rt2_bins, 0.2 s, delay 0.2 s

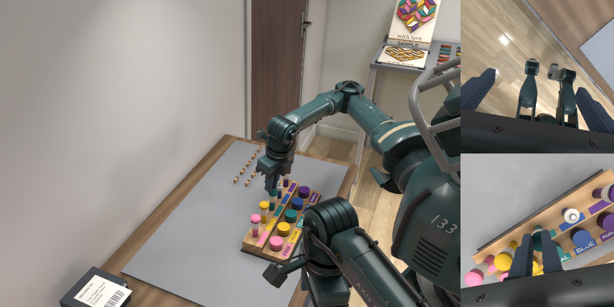R 338 -386 130, 9 -11 -99, -80 -60 0, 13. L 374 155 286, 0 0 -100, 0 -100 0, 110. Base. Camera 556 577 913, -9 -82 -56, -99 12 -3

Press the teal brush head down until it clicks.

0 118 104 139 132 129 128 161 128 128 128 128 128 128 0 128 128 128
